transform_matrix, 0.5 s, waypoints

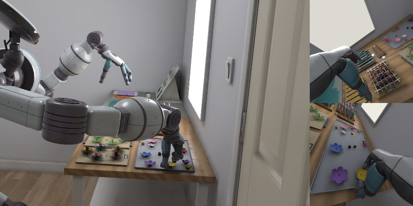R 811 -33 11, -1 0 -100, 47 88 0, 29, tips 24 24 133, 25 92 135, 9 54 93. L 501 623 242, 0 0 -100, -100 0 0, 119, tips 21 14 152, 30 -130 154, 6 -130 154. Camera 742 -1548 538, -1 98 -18, 100 2 7
right matrix: -0.881 0.473 -0.006 0.811 0.473 0.881 0.004 -0.033 0.007 0.000 -1.000 0.011; gripper: 0.029; thumb: 0.024 0.024 0.133; index: 0.025 0.092 0.135; middle: 0.009 0.054 0.093
left matrix: 0.000 -1.000 0.000 0.501 -1.000 0.000 0.000 0.623 0.000 0.000 -1.000 0.242; gripper: 0.119; thumb: 0.021 0.014 0.152; index: 0.030 -0.130 0.154; middle: 0.006 -0.130 0.154

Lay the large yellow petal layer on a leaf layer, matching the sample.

right matrix: -0.875 0.485 -0.006 0.811 0.485 0.875 0.003 -0.033 0.007 0.000 -1.000 0.011; gripper: 0.018; thumb: 0.024 0.031 0.133; index: 0.026 0.084 0.135; middle: 0.009 0.054 0.092
left matrix: 0.005 -1.000 0.000 0.501 -1.000 -0.005 0.000 0.623 0.000 0.000 -1.000 0.242
